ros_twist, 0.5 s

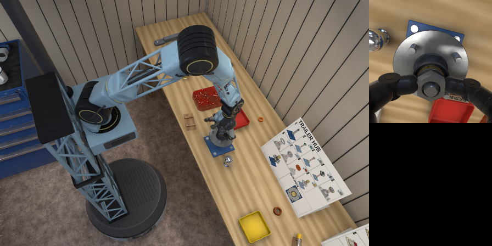R 613 -182 993, -1 0 -100, -11 99 0, 30, tips 0 -27 157, 30 111 168, 0 26 160, -30 111 168. Base. Camera 73 -709 2212, 26 46 -85, 89 -45 3

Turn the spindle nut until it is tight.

twist: {linear: {x: 0.001, y: 0.003, z: -0.001}, angular: {x: -0.01, y: -0.01, z: -1.96}}
gripper: {position: 0.015}
thumb: {thumb_x: 0.000, thumb_y: 0.000, thumb_z: 0.000}
index: {index_x: 0.000, index_y: -0.018, index_z: 0.011}
middle: {middle_x: 0.000, middle_y: 0.000, middle_z: 0.000}
ring: {ring_x: 0.000, ring_y: -0.021, ring_z: 0.011}
cmd_vel: {linear: {x: 0.000, y: 0.000}, angular: {z: 0.000}}
